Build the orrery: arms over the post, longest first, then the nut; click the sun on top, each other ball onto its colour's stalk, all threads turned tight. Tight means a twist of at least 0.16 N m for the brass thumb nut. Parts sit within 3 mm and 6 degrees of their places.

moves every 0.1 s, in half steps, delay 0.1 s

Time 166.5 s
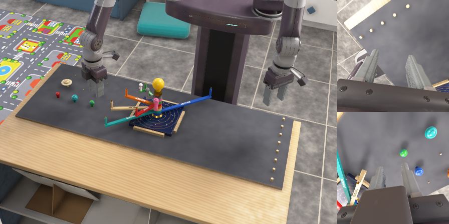C541 R439764574501600500433501575035e468655608 L606744550500600500414500449054e606624581

R468516498
hold
hold
hold
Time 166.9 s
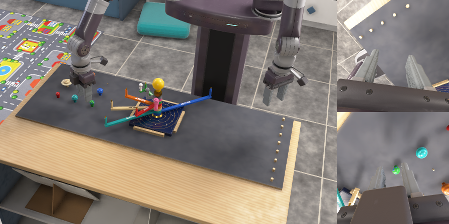C541 R433767573500600500434500575035e466659608 L606744550500600500414500449054e606624581

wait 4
R502498501
hold
R502498501
hold
hold
R511512514500502500500
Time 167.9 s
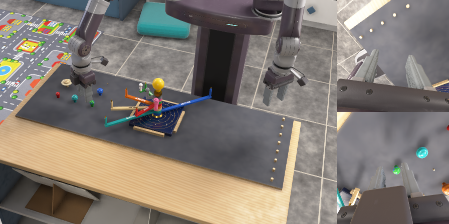C541 R433767573500600500434500575035e466659608 L606744550500600500414500450054e606624581

R521530526
R521542526
R515544520500502500500
R507540512
